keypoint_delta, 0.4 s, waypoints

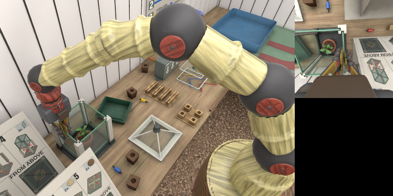R -278 713 479, 0 100 -1, -60 -1 -80, 2. Camera 879, 3 72 69, 100 -5 0

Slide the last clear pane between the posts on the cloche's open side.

R500514500507501511490500489
